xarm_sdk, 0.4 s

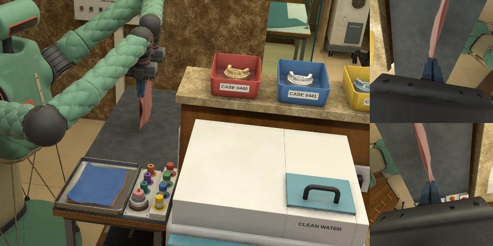R 610 48 197, 0 1 -100, 97 24 0, 2. L 572 196 197, 0 0 -100, -97 -24 0, 2. Base. Camera 1360 -1414 998, -32 81 -49, 92 39 4
right.set_servo_cartesian([609.9, 48.1, 196.6, 179.9, -0.4, 104.0])
right.set_gripper_position(18)
left.set_servo_cartesian([571.9, 195.6, 197.2, 179.9, -0.1, -76.3])
left.set_gripper_position(18)
base.move(0.0, 0.0, 0.0)

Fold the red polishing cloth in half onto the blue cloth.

right.set_servo_cartesian([629.7, -30.8, 196.1, 180.0, -0.2, 104.0])
right.set_gripper_position(0)
left.set_servo_cartesian([592.1, 116.9, 197.2, 179.9, -0.3, -76.3])
left.set_gripper_position(0)
